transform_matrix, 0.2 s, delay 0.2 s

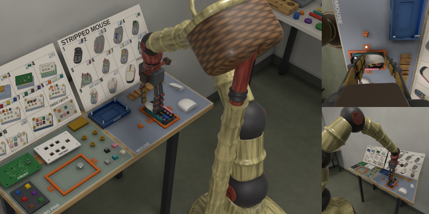R 619 -57 51, -3 0 -100, 98 19 -3, 62. Base. Camera -541 790 1327, 59 -46 -67, -57 -82 6
matrix: -0.189 0.981 -0.033 0.619 0.982 0.189 -0.004 -0.057 0.002 -0.033 -0.999 0.051; gripper: 0.062
base: 0.000 0.000 0.000

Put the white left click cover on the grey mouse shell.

matrix: -0.194 0.981 -0.029 0.619 0.981 0.193 -0.007 -0.060 -0.001 -0.029 -1.000 0.043; gripper: 0.056
